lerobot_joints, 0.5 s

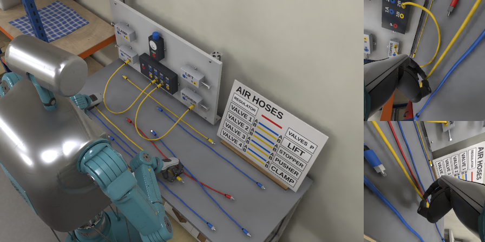R joints 9 32 -56 119 -27 -93 49, 347 -220 24, 7 -47 -88, 100 1 7, 0, tips 18 36 106, 19 54 108, 7 44 63. L joints -18 26 -8 120 -19 -64 21, 351 367 21, 5 47 -88, -100 -2 -7, 0, tips 17 -35 106, 19 -51 108, 6 -43 66. Torso joints 389. Base. Camera -195 -775 1337, 46 45 -77, 70 -72 0
{"right_j1.pos": 9.0, "right_j2.pos": 32.4, "right_j3.pos": -56.0, "right_j4.pos": 118.9, "right_j5.pos": -27.0, "right_j6.pos": -92.6, "right_j7.pos": 49.1, "right_grip.pos": 0, "right_thumb_x.pos": 17.5, "right_thumb_y.pos": 36.4, "right_thumb_z.pos": 105.9, "right_index_x.pos": 19.0, "right_index_y.pos": 54.0, "right_index_z.pos": 107.8, "right_middle_x.pos": 6.9, "right_middle_y.pos": 44.4, "right_middle_z.pos": 63.2, "left_j1.pos": -17.9, "left_j2.pos": 26.5, "left_j3.pos": -8.3, "left_j4.pos": 120.3, "left_j5.pos": -19.5, "left_j6.pos": -63.9, "left_j7.pos": 21.1, "left_grip.pos": 0, "left_thumb_x.pos": 16.6, "left_thumb_y.pos": -34.9, "left_thumb_z.pos": 106.2, "left_index_x.pos": 19.2, "left_index_y.pos": -51.2, "left_index_z.pos": 108.0, "left_middle_x.pos": 6.5, "left_middle_y.pos": -43.4, "left_middle_z.pos": 65.7, "t1.pos": 389.5, "forward.pos": 0.0, "left.pos": 0.0, "turn_left.pos": 0.0}

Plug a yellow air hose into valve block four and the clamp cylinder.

{"right_j1.pos": 9.4, "right_j2.pos": 32.6, "right_j3.pos": -55.8, "right_j4.pos": 120.5, "right_j5.pos": -26.4, "right_j6.pos": -94.1, "right_j7.pos": 48.2, "right_grip.pos": 0, "right_thumb_x.pos": 18.4, "right_thumb_y.pos": 41.2, "right_thumb_z.pos": 103.7, "right_index_x.pos": 19.9, "right_index_y.pos": 49.1, "right_index_z.pos": 105.0, "right_middle_x.pos": 6.9, "right_middle_y.pos": 44.5, "right_middle_z.pos": 63.1, "left_j1.pos": -17.9, "left_j2.pos": 27.1, "left_j3.pos": -7.8, "left_j4.pos": 122.0, "left_j5.pos": -18.4, "left_j6.pos": -65.6, "left_j7.pos": 20.4, "left_grip.pos": 0, "left_thumb_x.pos": 17.8, "left_thumb_y.pos": -39.6, "left_thumb_z.pos": 103.9, "left_index_x.pos": 20.5, "left_index_y.pos": -45.2, "left_index_z.pos": 104.6, "left_middle_x.pos": 6.5, "left_middle_y.pos": -44.4, "left_middle_z.pos": 63.2, "t1.pos": 390.0, "forward.pos": 0.1, "left.pos": 0.0, "turn_left.pos": 0.0}
